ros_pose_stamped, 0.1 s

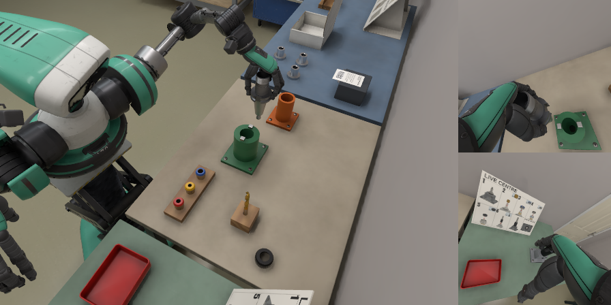R 415 -293 1234, 0 0 -100, 93 -36 0, 96, tips 15 -12 123, 21 106 124, 4 106 125, -13 107 122, -28 104 102. L 469 376 1129, 5 -11 -99, -89 -45 0, 55, tips 16 -12 125, 24 -82 125, 6 -81 125, -10 -43 56, -22 -41 51. Base. Camera 796 -253 1708, -36 52 -78, 81 59 1
right_pose: {position: {x: 0.4151, y: -0.2925, z: 1.2340}, orientation: {x: 0.825, y: 0.565, z: -0.002, w: 0.001}}
right_gripper: {position: 0.0960}
right_thumb: {thumb_x: 0.0150, thumb_y: -0.0120, thumb_z: 0.1231}
right_index: {index_x: 0.0211, index_y: 0.1056, index_z: 0.1242}
right_middle: {middle_x: 0.0040, middle_y: 0.1063, middle_z: 0.1253}
right_ring: {ring_x: -0.0125, ring_y: 0.1067, ring_z: 0.1216}
right_little: {little_x: -0.0281, little_y: 0.1044, little_z: 0.1022}
left_pose: {position: {x: 0.4687, y: 0.3760, z: 1.1295}, orientation: {x: 0.851, y: -0.521, z: 0.052, w: 0.033}}
left_gripper: {position: 0.0548}
left_thumb: {thumb_x: 0.0157, thumb_y: -0.0117, thumb_z: 0.1247}
left_index: {index_x: 0.0240, index_y: -0.0815, index_z: 0.1255}
left_middle: {middle_x: 0.0058, middle_y: -0.0815, middle_z: 0.1252}
left_ring: {ring_x: -0.0099, ring_y: -0.0434, ring_z: 0.0556}
left_little: {little_x: -0.0218, little_y: -0.0413, little_z: 0.0507}
base: {forward: 0.0000, left: 0.0000, turn_left: 0.000}

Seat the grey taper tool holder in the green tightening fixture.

right_pose: {position: {x: 0.4138, y: -0.2937, z: 1.2341}, orientation: {x: 0.825, y: 0.565, z: -0.001, w: 0.001}}
left_pose: {position: {x: 0.4656, y: 0.3429, z: 1.1301}, orientation: {x: 0.830, y: -0.554, z: 0.051, w: 0.036}}
left_gripper: {position: 0.0401}
left_thumb: {thumb_x: 0.0202, thumb_y: -0.0578, thumb_z: 0.1097}
left_index: {index_x: 0.0221, index_y: -0.0570, index_z: 0.1205}
left_middle: {middle_x: 0.0060, middle_y: -0.0582, middle_z: 0.1181}
left_ring: {ring_x: -0.0100, ring_y: -0.0437, ring_z: 0.0555}
left_little: {little_x: -0.0212, little_y: -0.0408, little_z: 0.0511}
base: {forward: 0.0000, left: -0.0001, turn_left: 0.000}
